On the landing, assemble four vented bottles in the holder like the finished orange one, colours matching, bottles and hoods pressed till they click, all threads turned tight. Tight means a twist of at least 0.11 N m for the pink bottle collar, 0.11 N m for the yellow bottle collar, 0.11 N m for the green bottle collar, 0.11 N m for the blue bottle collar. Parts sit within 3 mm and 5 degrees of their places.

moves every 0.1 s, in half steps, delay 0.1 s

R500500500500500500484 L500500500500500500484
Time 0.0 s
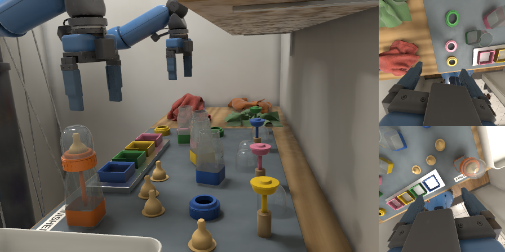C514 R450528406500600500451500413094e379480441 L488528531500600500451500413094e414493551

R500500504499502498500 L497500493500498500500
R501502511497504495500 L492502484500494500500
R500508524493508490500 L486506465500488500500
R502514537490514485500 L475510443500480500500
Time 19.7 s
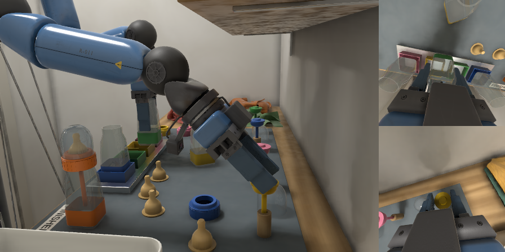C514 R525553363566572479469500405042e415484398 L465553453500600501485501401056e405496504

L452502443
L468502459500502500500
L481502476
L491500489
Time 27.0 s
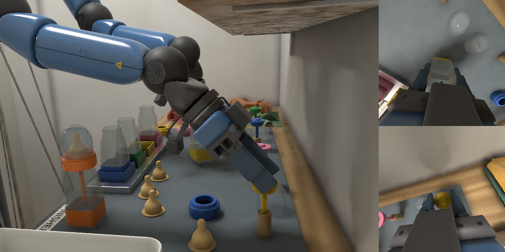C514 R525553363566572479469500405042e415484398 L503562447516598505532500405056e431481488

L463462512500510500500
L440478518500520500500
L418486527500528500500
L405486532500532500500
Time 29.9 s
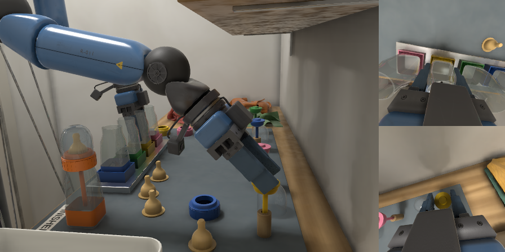C514 R526553363566572479469500405042e414485398 L461562462518598497482500402056e390499516

hold
R500488500 L498492498500500502513
R500472500
R498450500
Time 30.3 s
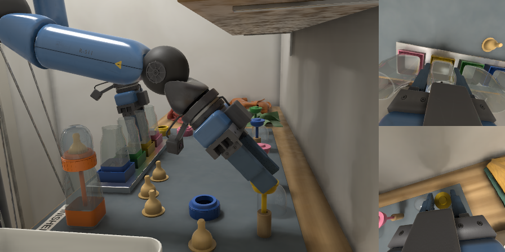C514 R525553363566572479469500405042e414485398 L461562462518598497482500402056e390499516

R498432500
R494430505500498500500
R491438513500496500500
R477454533500492500500 L500502502
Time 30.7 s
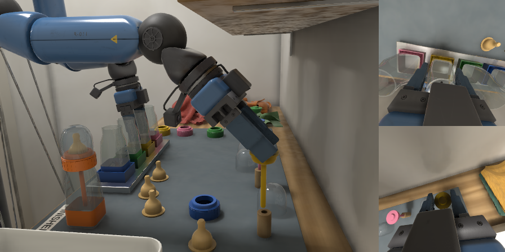C514 R525540363566572479470500405042e410487399 L460561461517598497482500402069e390499516

R462468554500488500500 L500500502
R447478574500484500500 L498490502
R441482587500480498500 L496474500
R439482591500478498500 L494454501
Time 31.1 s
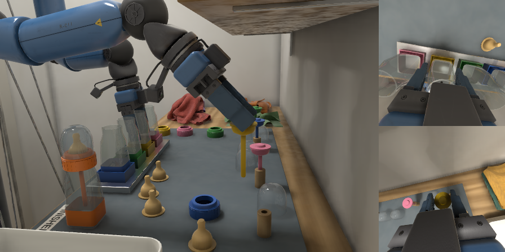C514 R517532374568572485478500402042e400492404 L460560461517599497482500402069e390499516

R441480593500478500500 L494436501
R443480592500478500500 L498430502
R443482592502478500500 L505434506500500498491
R443484592502478500500 L525450511499498494500
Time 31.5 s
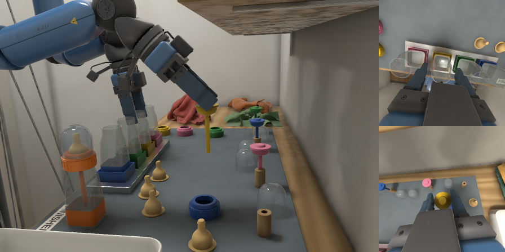C514 R506528392570572494492500400042e385497410 L459549462517598497482500402069e390499516

R442484595500478500500 L548466521499498490500
R442484595500478500500 L574480532499498486500
R441484593500478502500 L591492543498496482500
R442484595500478502500 L594500550498496482500
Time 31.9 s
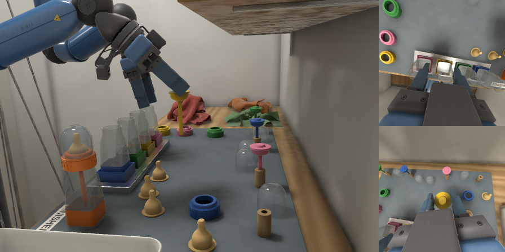C514 R491523415569572507510500401042e373499412 L469539466524597496483500401060e392499515

R442484595502478500500 L594504554498496482500
R442484595502478500500 L594506556498496482500
R442484595500478500500 L592506555498496480500
R442486595500478500500 L592506555498496480500
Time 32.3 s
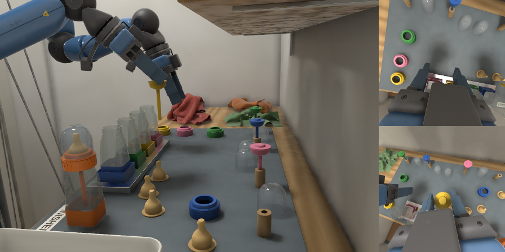C514 R478519435567572518526500403042e363499412 L490540478536593495486500401060e397498514

R441490593502478500500 L594508554498496482500
R449494584502480500500 L594508554498496482500
R457498571500482502500 L594508552498496480500
R469502552500488502500 L594508554500496480500
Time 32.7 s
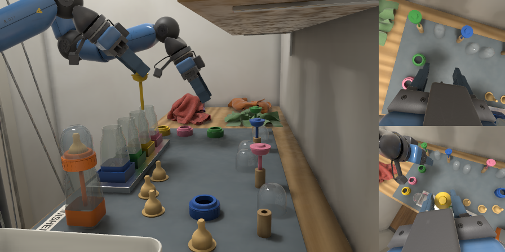C514 R466517455564572528541500409042e358498409 L511541490549587494489500401060e405497514

R481502532502492500500 L594506554500496482500
R492502515 L594506552498496482500
L590508551498496482500
L581506548500496482500
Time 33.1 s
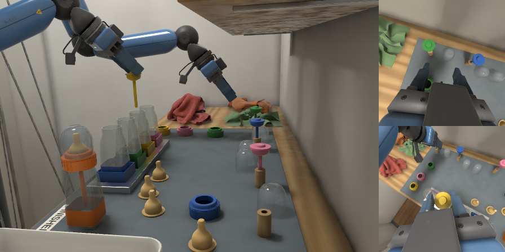C514 R461517463561572533547500412042e358498407 L532543501560580495492500400060e417493515

L568504539501498486500
L547504527499498490500
L528502515499498494500
L511500507
